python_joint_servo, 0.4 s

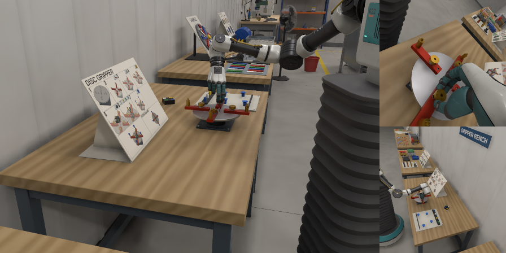R joints 25 45 73 80 -102 -86, 424 -445 913, 1 1 -100, 13 99 1, 19, tips 15 31 125, 24 64 125, 6 65 125, -10 42 56, -22 42 51. Torso joints 412. Base. Camera 680 933 1327, -8 -93 -36, -100 9 1
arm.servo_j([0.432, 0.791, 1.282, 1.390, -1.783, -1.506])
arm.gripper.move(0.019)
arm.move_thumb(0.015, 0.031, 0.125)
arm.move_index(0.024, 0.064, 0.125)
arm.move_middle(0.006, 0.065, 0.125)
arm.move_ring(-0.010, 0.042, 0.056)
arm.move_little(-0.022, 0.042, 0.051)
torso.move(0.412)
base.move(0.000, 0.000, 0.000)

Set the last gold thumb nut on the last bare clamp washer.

arm.servo_j([0.348, 0.838, 1.364, 1.433, -1.647, -1.348])
arm.gripper.move(0.003)
arm.move_thumb(0.016, 0.044, 0.121)
arm.move_index(0.023, 0.057, 0.123)
arm.move_middle(0.006, 0.058, 0.123)
arm.move_ring(-0.010, 0.043, 0.056)
